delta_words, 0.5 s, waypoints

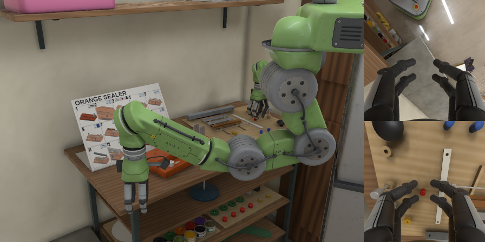R 397 672 1696, 0 100 0, -82 0 -58, 25, tips 18 -21 146, 18 20 147, -18 20 146, -18 -20 146. L -126 572 787, 0 100 0, 2 0 -100, 35, tips 18 25 147, 18 -25 147, -18 -25 147, -18 25 147. Base. Camera 716, 0 38 92, 100 1 0

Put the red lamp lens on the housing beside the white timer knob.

R right 4 down 18 away 2 open 1t500500500i500501500m500500500r500500500 L right 0 tipaway 0 open 1t500501500i500500500m500500500r500500500 B500500500
